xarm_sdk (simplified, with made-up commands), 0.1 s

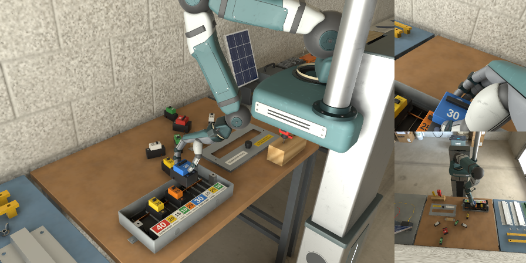R 345 214 946, 0 46 -89, 100 0 1, 39, tips 15 20 124, 21 74 125, 4 75 125. Base. Camera -295 839 1588, 59 -63 -50, -72 -69 2
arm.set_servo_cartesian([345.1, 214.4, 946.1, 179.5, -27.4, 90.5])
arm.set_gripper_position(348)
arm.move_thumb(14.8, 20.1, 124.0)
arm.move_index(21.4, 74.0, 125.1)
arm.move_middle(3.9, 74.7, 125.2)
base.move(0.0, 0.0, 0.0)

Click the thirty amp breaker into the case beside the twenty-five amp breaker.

arm.set_servo_cartesian([344.2, 215.2, 932.0, 179.9, -27.6, 90.5])
arm.set_gripper_position(217)
arm.move_thumb(17.3, 44.7, 117.1)
arm.move_index(20.8, 57.1, 121.1)
arm.move_middle(4.2, 65.5, 122.8)
